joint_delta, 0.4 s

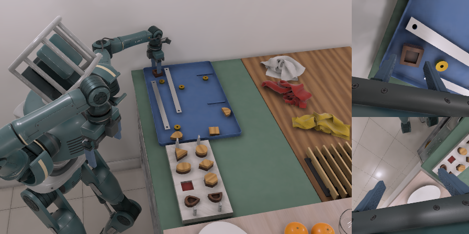R joints 156 32 -111 96 -35 103 -121, 325 -136 443, 0 0 -100, 0 100 0, 110. L joints 101 134 -99 69 -97 87 -9, -28 742 50, 1 -1 -100, 82 -57 1, 57. Torso joints 387. Base. Camera 837 -689 1239, -34 65 -68, 88 47 0

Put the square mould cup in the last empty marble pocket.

L506487485487498493497500 B500500500
